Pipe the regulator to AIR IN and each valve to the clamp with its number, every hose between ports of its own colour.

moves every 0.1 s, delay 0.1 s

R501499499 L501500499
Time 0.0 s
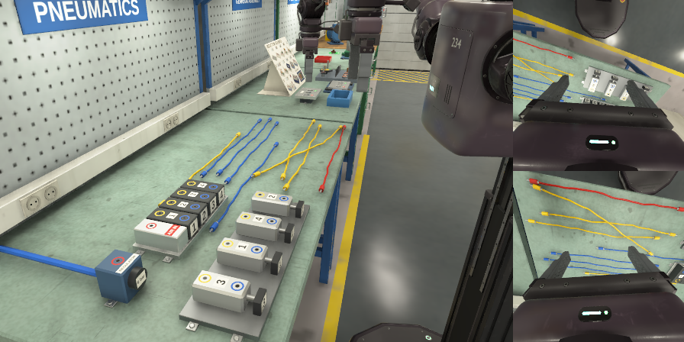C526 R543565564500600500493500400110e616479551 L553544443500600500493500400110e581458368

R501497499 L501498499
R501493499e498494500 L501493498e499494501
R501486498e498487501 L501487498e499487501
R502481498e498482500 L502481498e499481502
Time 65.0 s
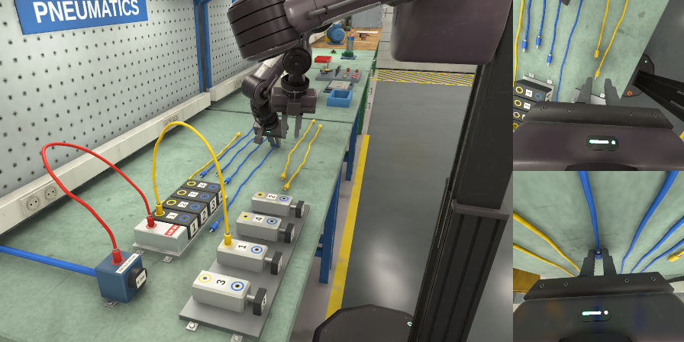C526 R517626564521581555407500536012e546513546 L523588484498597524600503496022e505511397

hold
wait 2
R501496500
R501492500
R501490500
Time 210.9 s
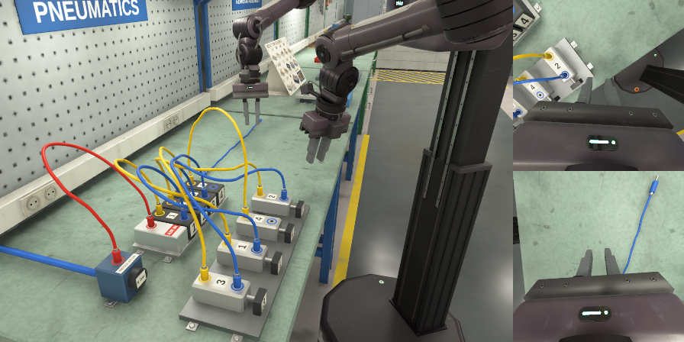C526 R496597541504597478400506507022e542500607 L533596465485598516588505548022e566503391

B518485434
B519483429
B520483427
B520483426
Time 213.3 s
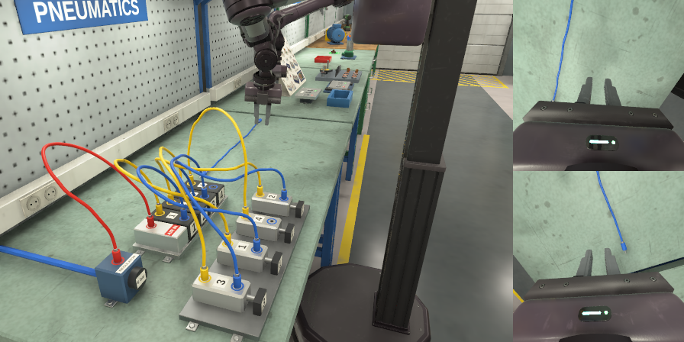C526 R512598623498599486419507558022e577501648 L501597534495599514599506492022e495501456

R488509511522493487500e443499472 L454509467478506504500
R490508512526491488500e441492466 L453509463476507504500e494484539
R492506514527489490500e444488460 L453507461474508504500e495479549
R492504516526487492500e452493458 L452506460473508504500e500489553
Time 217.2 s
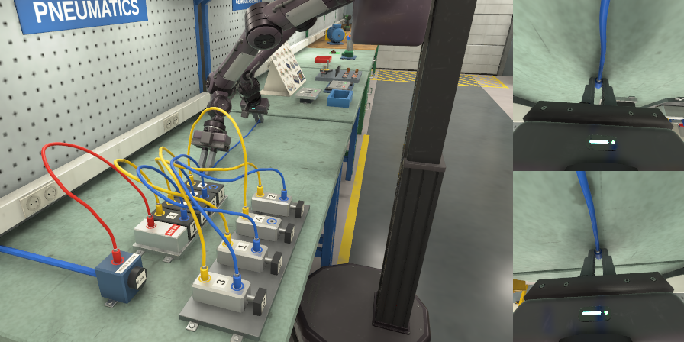C526 R502626635518582555405500531012e540516608 L459626504480582446594500466012e504518498

R498471490488501504500 L507470512512500495500
R498463482482500507500 L512460521518500493500e475462454
R496462477476500509500 L516458530524500492500
R494468473472501510500 L520463538527500490500
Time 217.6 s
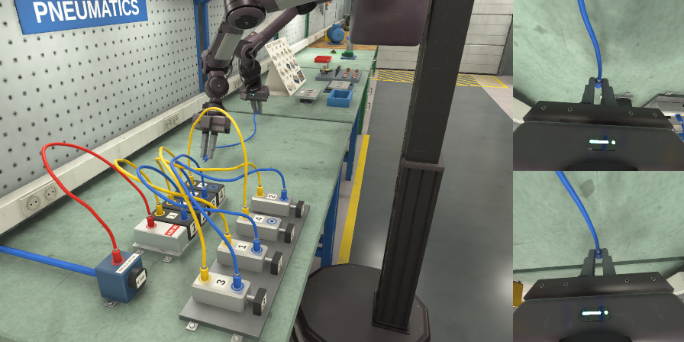C526 R500612629510594532405499532012e547500628 L463611513488594468594500465012e494502479

R491475472471501510500 L523470544527500490500
R489481472471501511500 L525476547528499490500e501499465
R488486471471503511500 L528480548528499491500e504507467
R488488469472504512500 L531482548528498492500
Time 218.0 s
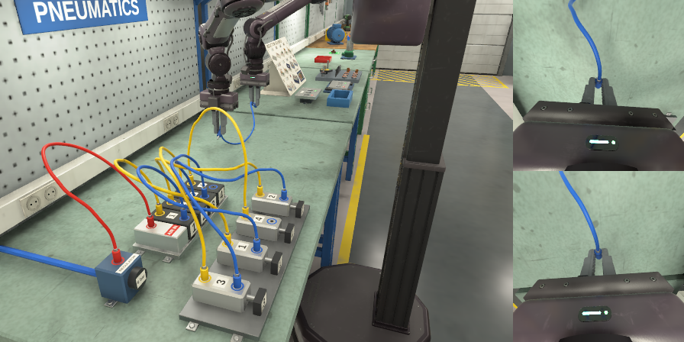C526 R496603616495599489406499535012e562496641 L473600533501600509594502467012e494499462

R487488469472505513500 L536483548529497492500
R486488471473506513500 L541483546529496493500
R485490477475509512500 L546486539529493493500
R485492483477512512500 L549490529529491493500
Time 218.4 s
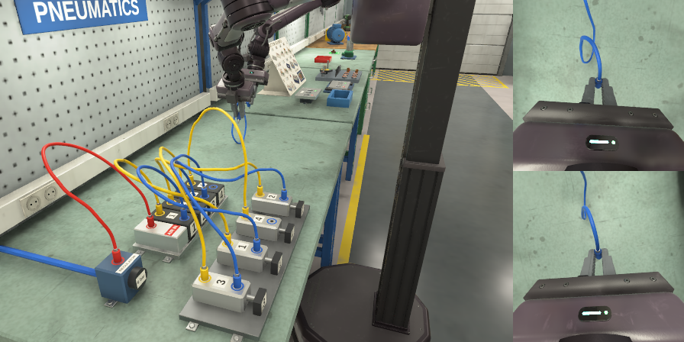C526 R489598604475585453410498544012e573502646 L490593554509586550597505475012e499507449

R486495493481514511500 L548494512526489494500
R489497501486514509500 L543496498522488494500
R493498505491512506500 L532499490516491495500
R496499506495508503500 L520500489510494497500
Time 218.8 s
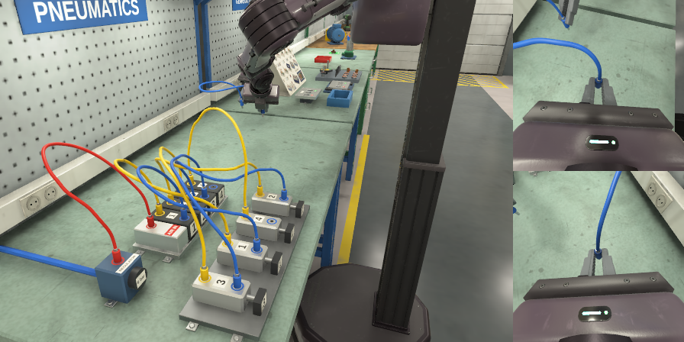C526 R484597604455568443421499562012e581508647 L508591556505565576600503492012e510516433

R498500503497504501500 L510501493505497498500
L503501498502499499500
hold
hold
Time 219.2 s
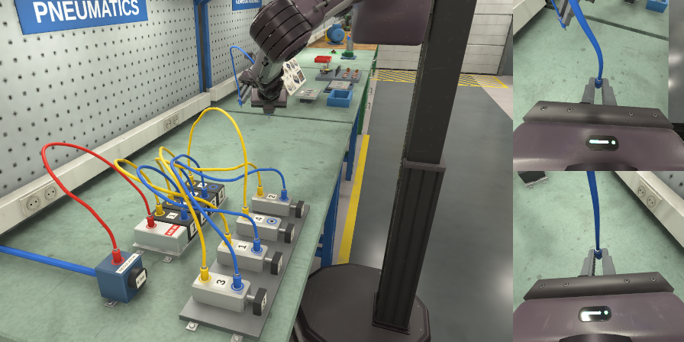C526 R483597605452566443423500564012e582509647 L510591554503561579600501495012e513516430

R502499499
hold
R502499499 L502499499
R502499498 L502499499
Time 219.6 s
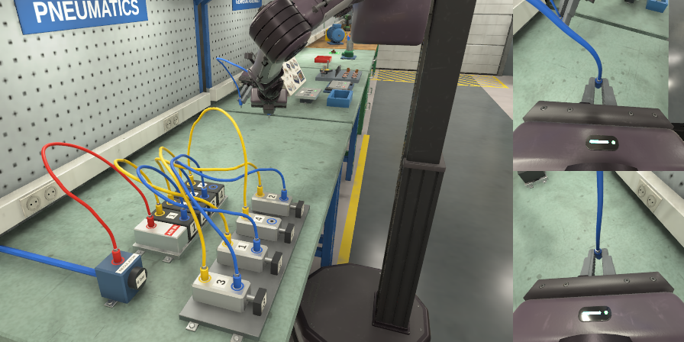C526 R483597605452566443423500564012e582509647 L511591554503561579600501495012e513516430

hold
hold
hold
hold
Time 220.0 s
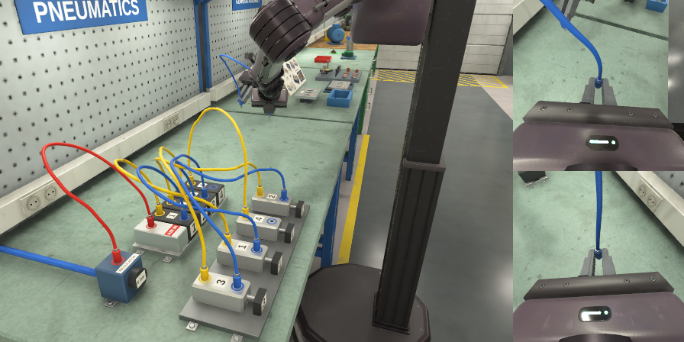C526 R483597605452566443423500564012e582509647 L511591554503561579600501495012e513516430

hold
hold
hold
hold
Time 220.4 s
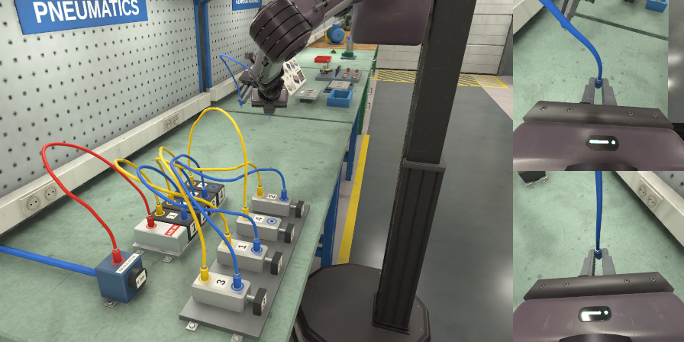C526 R483597605452566443423500564012e582509647 L511591554503561579600501495012e513516430

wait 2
B499500502
B497502510
B493505523
B489508537
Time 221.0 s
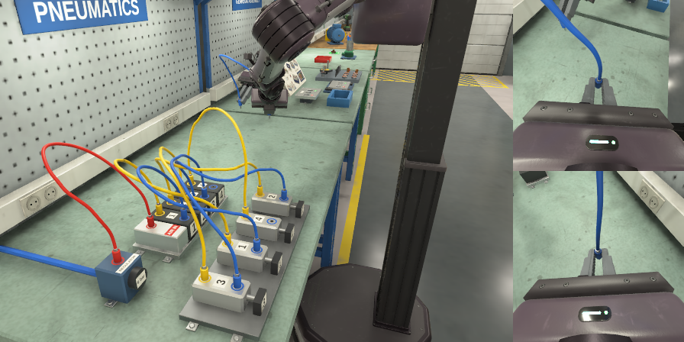C526 R482597600454566441421501562012e579509645 L511591551501561579600501498012e517516426

R501498496501500501500 B486511548
B483513558
B480514565
R502499499 B478514571
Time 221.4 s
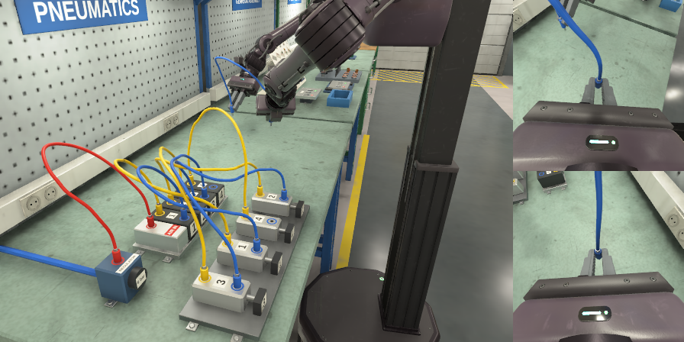C526 R475597570464566434412500547012e564509633 L512591526487561578599501515012e540516405

B478514573
B478515573
B479514570
B481513565
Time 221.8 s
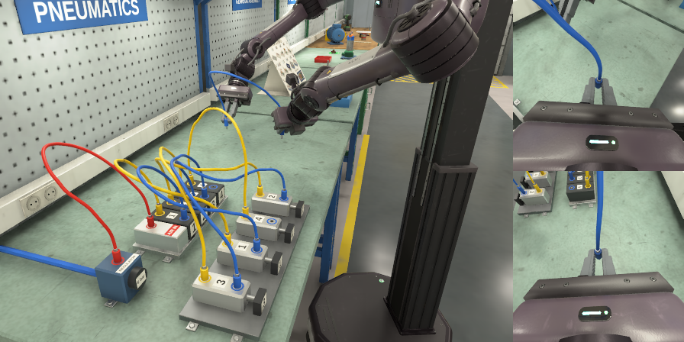C526 R475597532480566428404500526012e547509613 L521591497470561573593501537012e575516385

B483512557
B486510547
B490507535
B494505523
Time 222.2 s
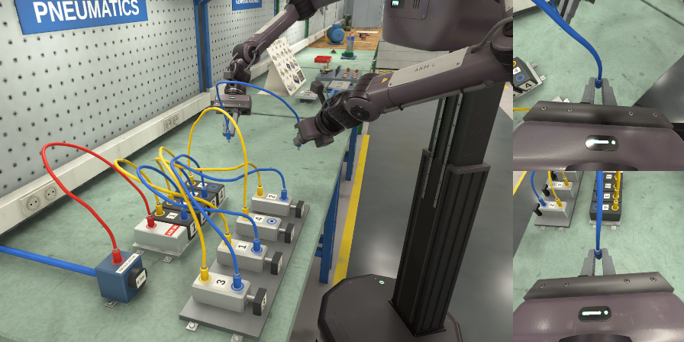C526 R480597506491567426401499512012e539509597 L530591479459561568586501550012e600516377

B497502510
hold
hold
hold
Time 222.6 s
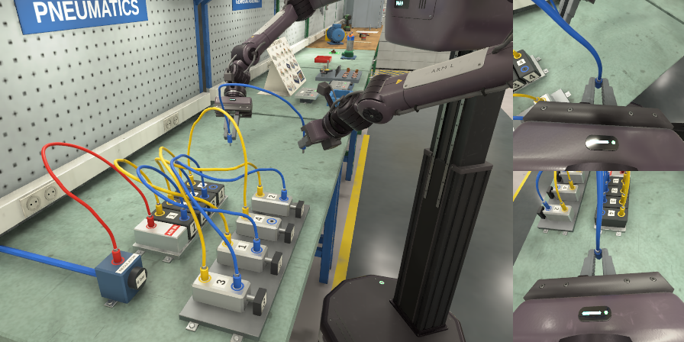C526 R480597504492566426401500510012e538509595 L531591478458561567585501552012e603516376

hold
hold
L502499499
hold
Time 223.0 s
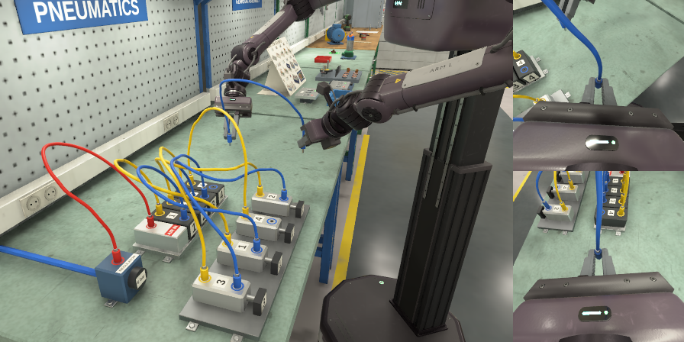C526 R480597504492566426401499510012e538509595 L531591478458561567585501552012e603516376

hold
hold
hold
hold
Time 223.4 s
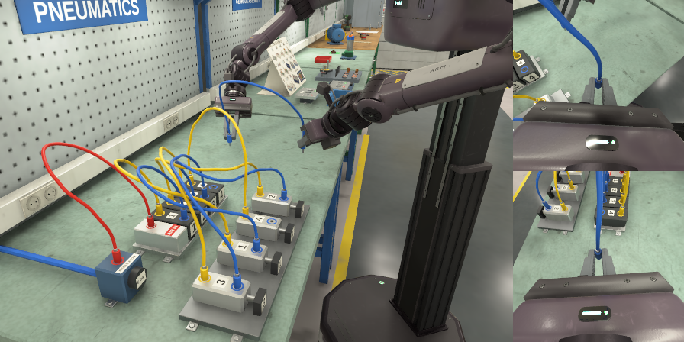C526 R480597504492566426401500510012e538509595 L531591478458561567585501552012e603516376

R501497497500502499500 L502498491500496500500
R501496493499505499500 L502497479500492499500
R501494485498509499500 L502497463500485499500
R499492478498512499500 L501496449500478499500
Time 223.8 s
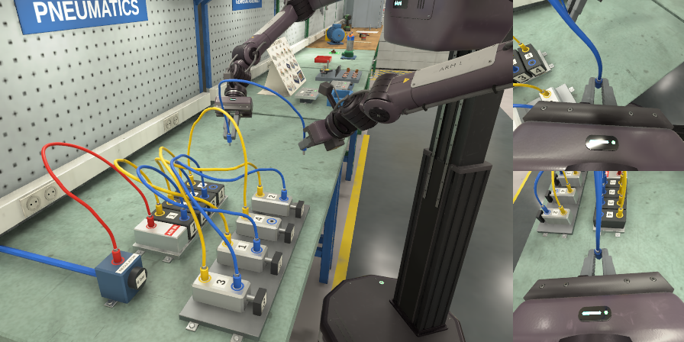C526 R480596501488565425402502518012e539510596 L531590469451562561578500563012e610514373

R498493468498514500500 L499498439500474499500
R497496461499516502500 L495502433499471499500
R498501459499515503500 L490506432499470501500
R498504460497514504500 L486509435499471503500
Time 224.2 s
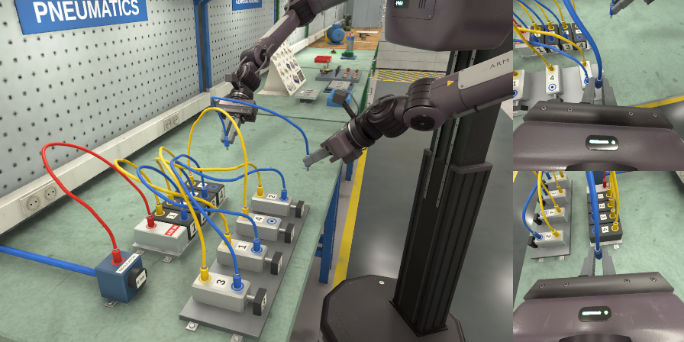C526 R479594485470563429408501539012e537515591 L529590440430562535545500589012e624507369

R500510468496511503500 L484516443500476503500
R502515478497507502500 L485522455502483503500
R502515488498504501500 L490522474502491503500
R502512495 L497518489500496502500e491509503
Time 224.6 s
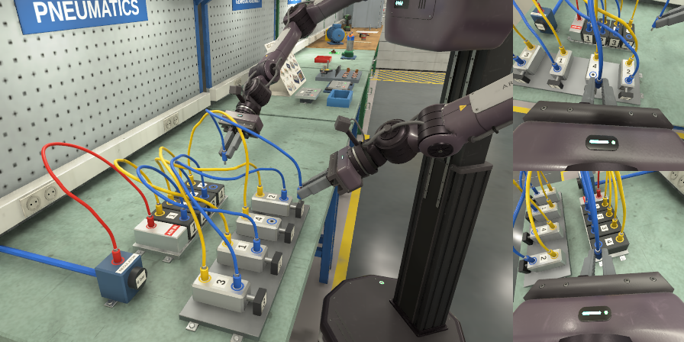C526 R479600474460559430413500550012e537523583 L523599420421559516520499598012e624510371

R502506500499500501500 L501510498
hold
L501499502
hold
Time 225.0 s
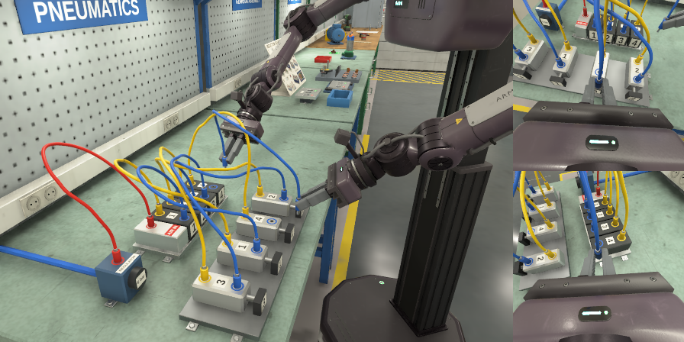C526 R479602474459559430413500550012e537525582 L523602419420559515518500598012e623511371

R501499500
hold
R500499500 L499499501
R499499500 L499499502
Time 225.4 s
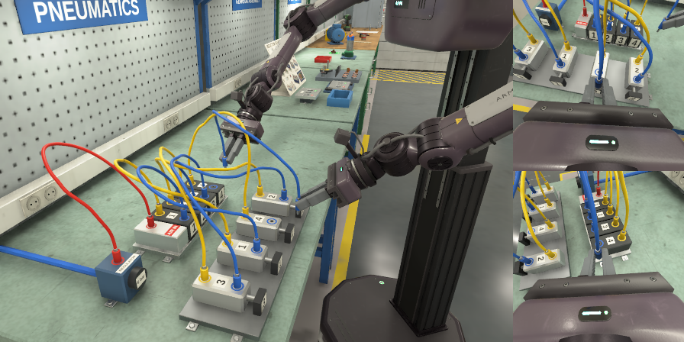C526 R479602473459559430413500550012e537525582 L523602419420559515518500598012e622512371

hold
hold
hold
R499500498 L497500501
R496501493 L491500502
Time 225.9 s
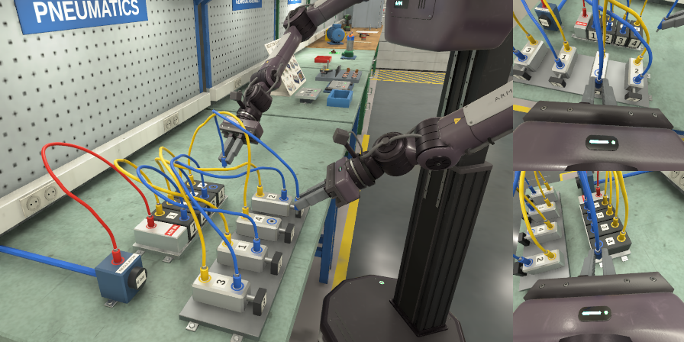C526 R478602473459559430413500550012e537525581 L522602419420559515518500598012e622512371

R492502486 L484501504
R489503482 L479504506500500499500
R489506481 L477507506
R491508482 L479508505
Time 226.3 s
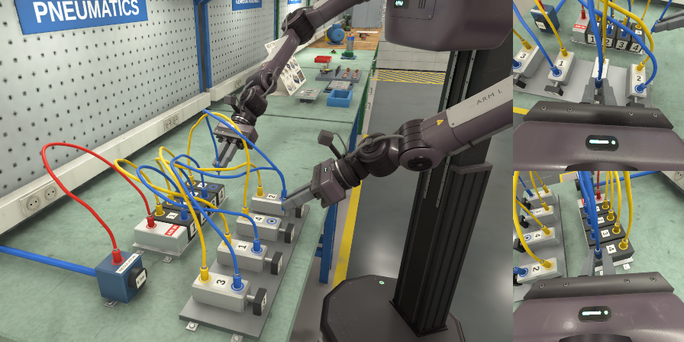C526 R474604465460559430413500550012e535527573 L513604421421559515519500598012e616516373

R495509489 L487508504
R498508496 L496508502
R501507500 L500507502
R502507501 L502507501
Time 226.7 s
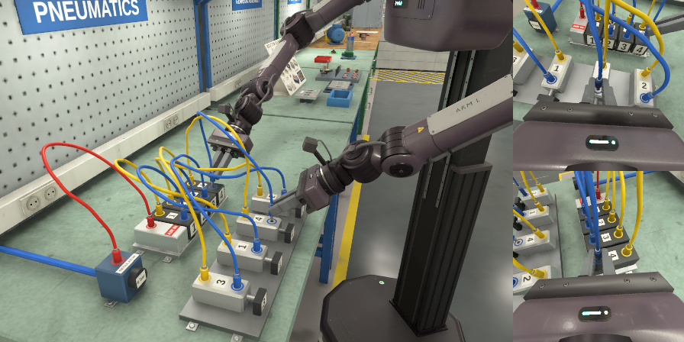C526 R472608461460559430413500550012e534529567 L509608422421559515518500598012e612519375

R501508503500500499500 L502507501500499499500
R501508503501500499500 L502507500499499498500
R502508503 L502507500
hold
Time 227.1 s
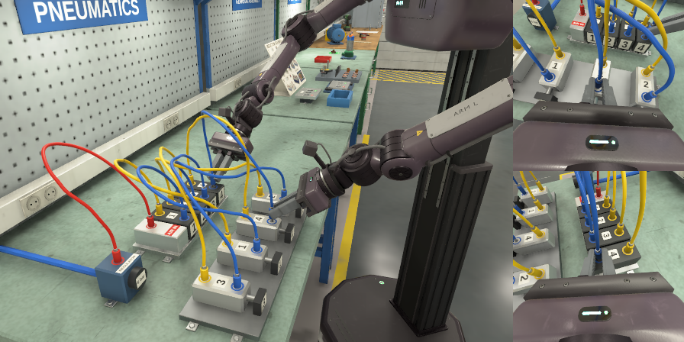C526 R472609462459558429413500550012e535530566 L509609422421559514517500598012e612521376

hold
R502510503503500498500 L503509499
R502514504 L503512499499500497500
R502517505504501498500 L504516499499500496500
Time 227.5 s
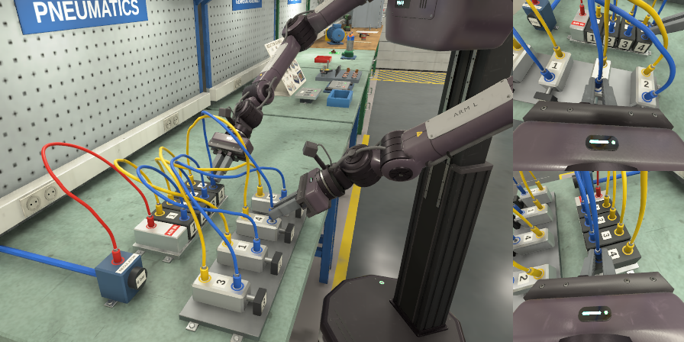C526 R472610462459558429413500550012e535531565 L509610422421559514518500598012e611521376

R503519506505501497500 L505517498498500495500
R503524508506501497500 L506521498
R503527508507500496500 L507525497498500493500
R503527509 L507525497
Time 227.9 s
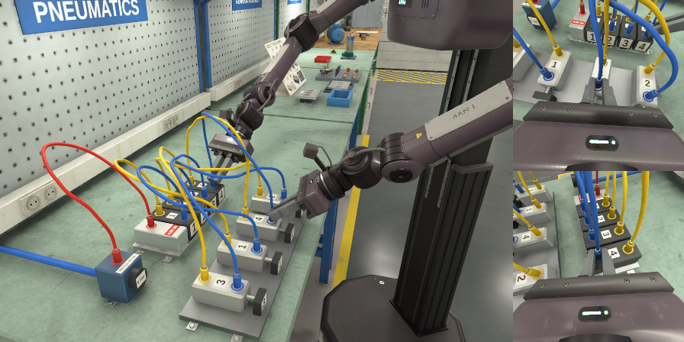C526 R472611462458558430414499551012e535531564 L509611422420559514517501598012e610522377

R503527509
hold
hold
hold
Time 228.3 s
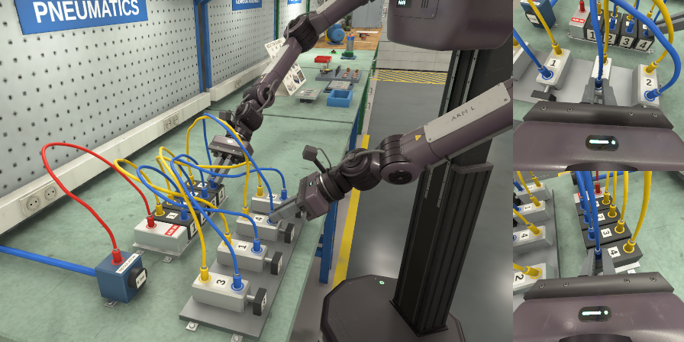C526 R472612462459559430414499550012e535531563 L509612422421559514517500598012e610522377

hold
R502515506504501498500 L505513498499500495500
R502507504502501499500 L503506499499500497500
R501502502501500499500 L502501500500500499500
R501498501500500500500 L501498501500500500500
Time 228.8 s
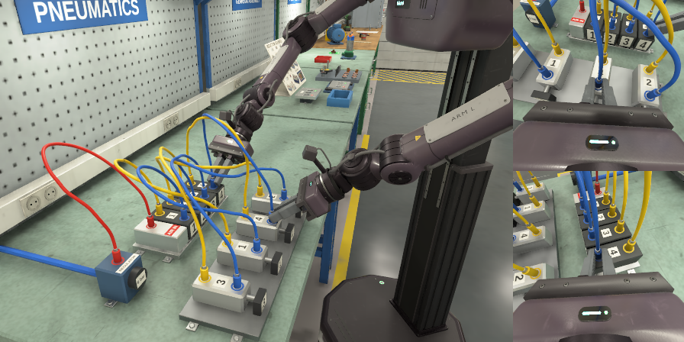C526 R472612462459559430414499550012e535531565 L509612422421559514517500598012e611522377

R501497501 L500497501
hold
R501497501499500500500
hold
hold
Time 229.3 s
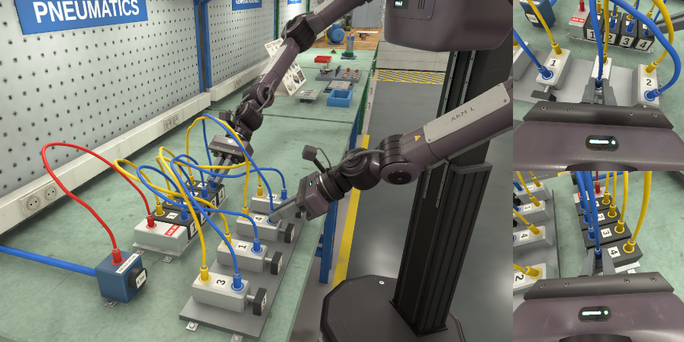C526 R472612462459559430414500550012e535531566 L509612422421560514518500598012e612522377

R502498501500500500500 L501499501
hold
hold
hold
R502499501499500500518 L501499501500500500518
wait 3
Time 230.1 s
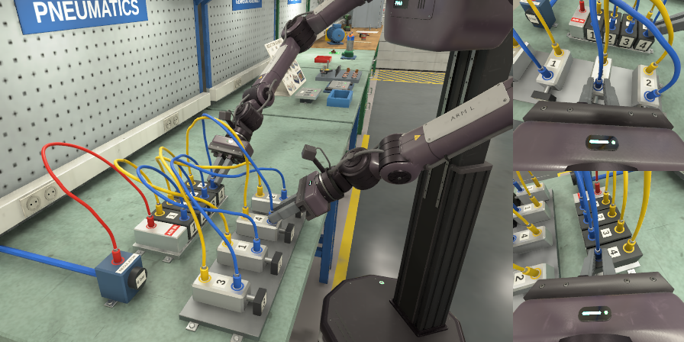C526 R472612461459558430414500551018e535531566 L508611422421559514517500598030e611522377

R501499502
L502500501
R501500502
R503496505 L505496500
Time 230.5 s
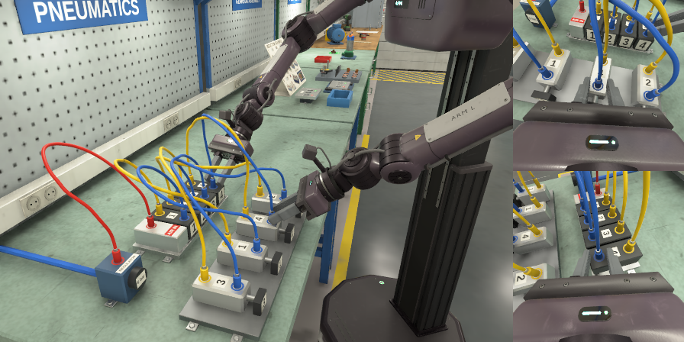C526 R472611462459558430414500550030e535531566 L509612422421560514517500598030e611522377

R506491510 L511490498
R512480519 L522479496
R518470528 L532469495
R520464533 L537464495
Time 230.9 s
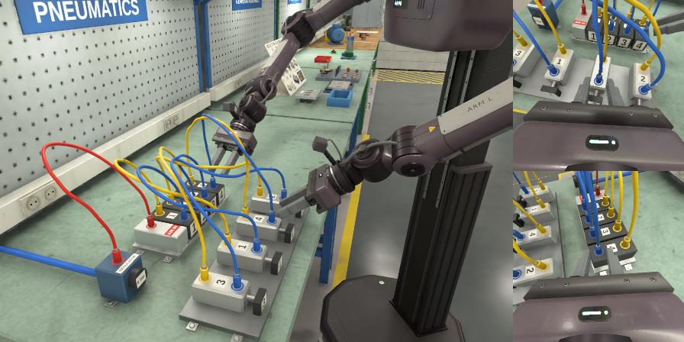C526 R476603469459559430414500551030e536526578 L517603420421560514517500598030e620514372

R520464532 L537465495
R515472525 L528473496
R509483516 L517482497
R503492507 L507491498
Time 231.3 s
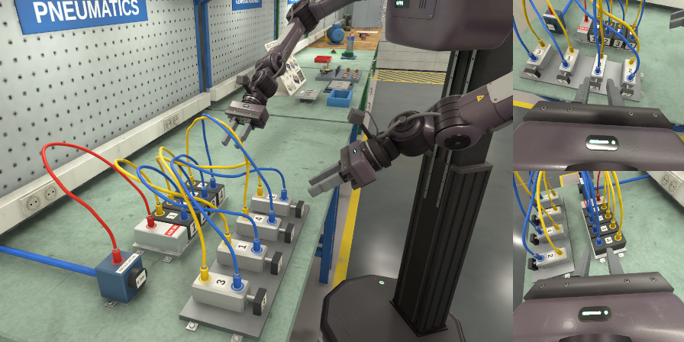C526 R483591481459558430414500551030e540519592 L530591418421560514517500598030e631503369

L502498499
hold
hold
R503499501
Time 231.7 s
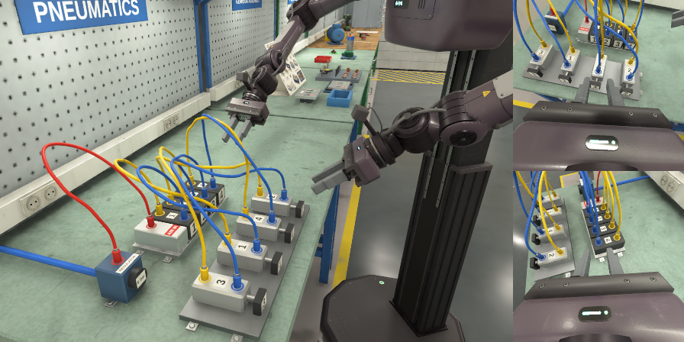C526 R482591481459558430414500551030e540518593 L530590418421560514517500598030e631502369

hold
L502499501
L502499501
hold
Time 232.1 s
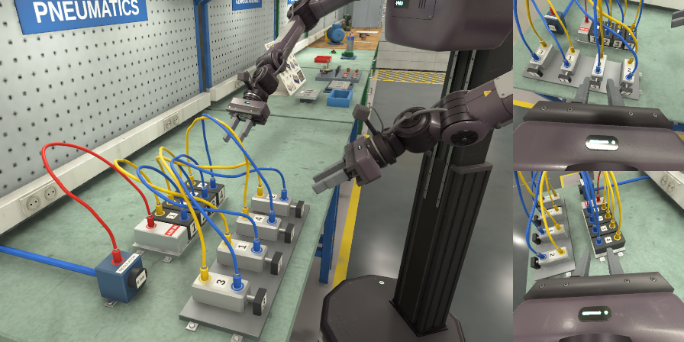C526 R483591481459558430414500551030e540518593 L531590418421560514517500598030e632502369

hold
hold
hold
hold
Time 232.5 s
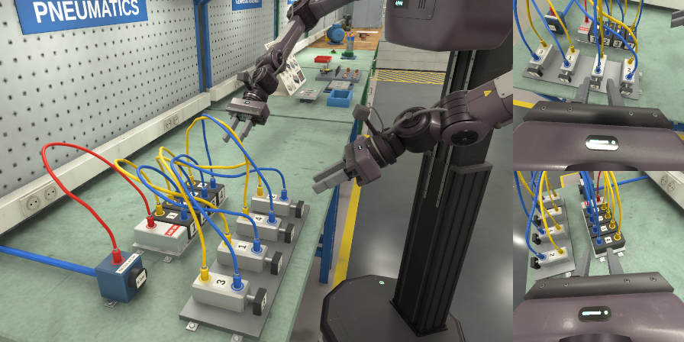C526 R483591481459558430414500550030e540518593 L531590418421560514517500598030e632502369

hold
hold
hold
hold
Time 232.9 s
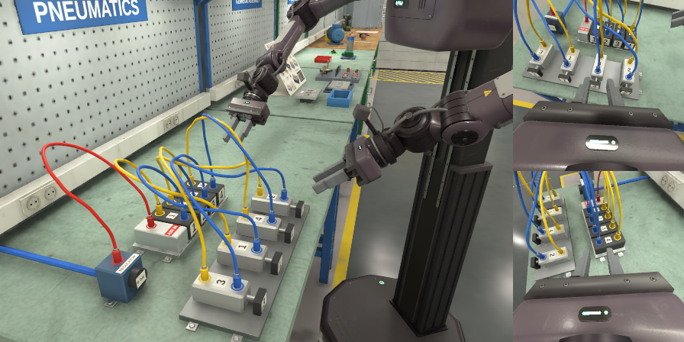C526 R483591481459558430414500550030e540518593 L531590418421560514517500598030e632502369

done
